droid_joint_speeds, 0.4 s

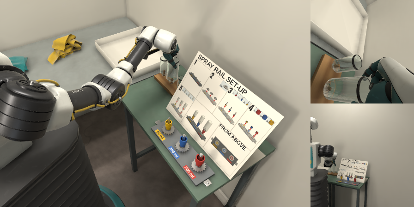R joints 50 -11 56 2 -63 -52, 709 -106 933, 31 -28 -91, 66 75 0, 31, tips 15 15 124, 15 79 125, 7 44 70, -10 40 62, -21 40 56. Torso joints 378. Base. Camera -96 -582 1631, 56 40 -72, 58 -81 0

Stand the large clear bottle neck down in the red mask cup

[0.01, -0.03, 0.37, -0.09, -0.37, 0.11, 0.83, 0.000, 0.000, 0.000, 0.000, 0.000, 0.000, 0.000, 0.000, -0.008, 0.000, 0.001, -0.007, 0.000, 0.003, -0.008, 0.000, 0.000, 0.000, 0.000]
